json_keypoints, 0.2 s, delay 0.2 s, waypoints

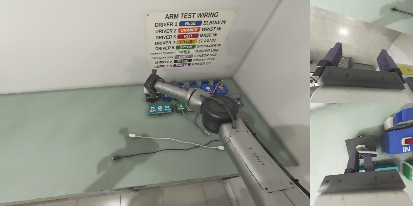R 760 -87 907, 48 -3 -88, -7 -100 0, 16. L 311 366 1218, 0 0 -100, 0 -100 0, 94. Base. Head -10 52. Camera 235 -13 1472, 61 -11 -79, -17 -98 0
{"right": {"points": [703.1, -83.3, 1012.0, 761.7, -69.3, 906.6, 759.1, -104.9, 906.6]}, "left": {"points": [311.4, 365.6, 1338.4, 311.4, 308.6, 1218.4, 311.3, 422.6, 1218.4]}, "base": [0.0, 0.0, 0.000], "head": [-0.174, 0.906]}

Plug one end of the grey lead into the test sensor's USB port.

{"right": {"points": [701.2, -82.5, 1012.3, 759.3, -63.2, 906.5, 756.1, -109.8, 906.5]}, "left": {"points": [310.2, 365.5, 1338.6, 310.2, 308.4, 1218.6, 310.1, 422.4, 1218.6]}, "base": [0.7, -0.5, -0.001], "head": [-0.161, 0.907]}
